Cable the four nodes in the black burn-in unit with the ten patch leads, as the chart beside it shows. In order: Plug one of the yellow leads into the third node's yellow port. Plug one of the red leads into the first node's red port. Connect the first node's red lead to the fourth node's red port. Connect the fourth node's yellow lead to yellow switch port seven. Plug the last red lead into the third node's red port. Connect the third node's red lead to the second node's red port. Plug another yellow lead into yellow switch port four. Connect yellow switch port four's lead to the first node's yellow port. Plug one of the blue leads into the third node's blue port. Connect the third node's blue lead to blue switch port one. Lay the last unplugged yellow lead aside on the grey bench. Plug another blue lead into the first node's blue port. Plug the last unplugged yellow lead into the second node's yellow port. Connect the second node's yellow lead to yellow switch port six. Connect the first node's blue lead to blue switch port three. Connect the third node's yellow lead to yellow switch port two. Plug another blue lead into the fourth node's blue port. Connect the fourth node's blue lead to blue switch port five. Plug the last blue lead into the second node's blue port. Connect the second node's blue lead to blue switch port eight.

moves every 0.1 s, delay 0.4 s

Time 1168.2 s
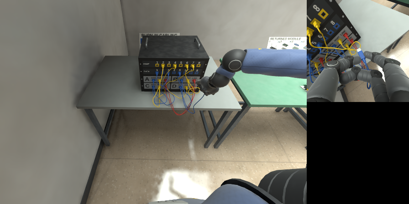C546 R579642413508576564572540444000t500499670i515524677m485476619e671547322 E486546

R499503526
R498503521
R498501512
hold
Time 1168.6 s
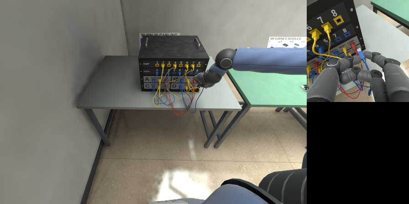C546 R579643430512570571585529457000t500499670i515524677m485476619e666547328 E486546

hold
hold
R499498499
hold
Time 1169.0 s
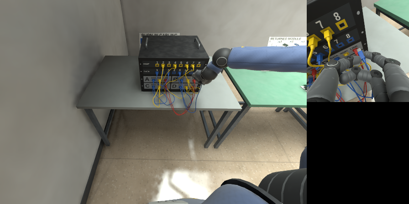C546 R579644439513569572586528458000t500499670i515524677m485476619e664548332 E486546

R498498502
R497497506
R495497510
R494498512
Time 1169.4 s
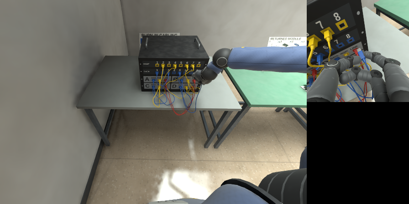C546 R579644439512568572586529458000t500499670i515524677m485476619e664548332 E486546

R493498513501500501500
R494498512
R496498507
hold
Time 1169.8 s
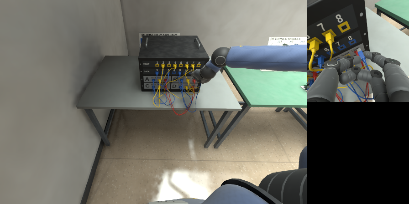C546 R579644442512568572586529458000t500499670i515524677m485476619e663548334 E486546

R499498499
hold
R499498499
hold
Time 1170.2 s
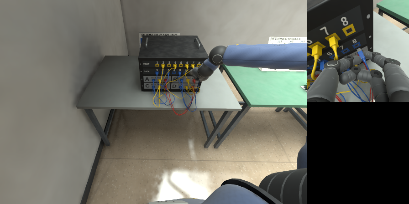C546 R577644447512568572586530458000t500499670i515524677m485476620e660548336 E486546

hold
hold
R498498498
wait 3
R500498503499500500500
R500498506498500500500
